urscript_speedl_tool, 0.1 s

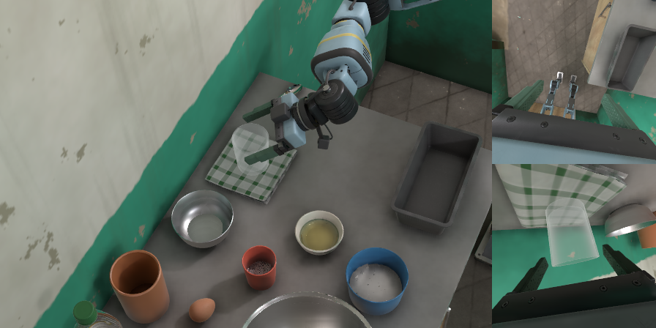R -99 1396 1065, -88 47 -3, 3 -1 -100, 104. L 512 1222 944, 0 100 0, -89 0 46, 110. Camera 1501, -6 81 58, 100 8 0

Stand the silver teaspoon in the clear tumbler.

speedl(in_tool([-0.092, -0.036, -0.069, 0.39, 0.12, 0.64]), a=5) # right
rq_move(14) # right
speedl(in_tool([0.000, 0.001, 0.000, 0.00, 0.00, 0.00]), a=5) # left
rq_move(0) # left
